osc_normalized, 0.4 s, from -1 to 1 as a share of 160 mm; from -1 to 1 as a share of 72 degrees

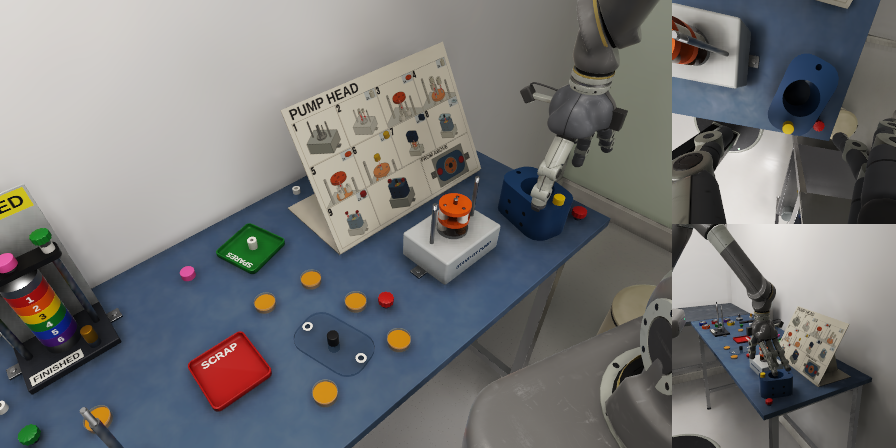R 502 -280 144, -1 1 -100, 42 -91 -1, 136, tips 0 -82 176, 30 121 160, 0 78 178, -30 124 157. Base. Camera -13 329 703, 70 -23 -68, -37 -92 -7

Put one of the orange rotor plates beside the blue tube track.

[0.050, 0.238, 0.143, -0.007, -0.004, 0.201, -0.42, 0.000, 0.066, 0.004, 0.000, 0.000, 0.000, 0.000, -0.104, -0.002, 0.000, 0.000, 0.000, 0.000, 0.000, 0.000]
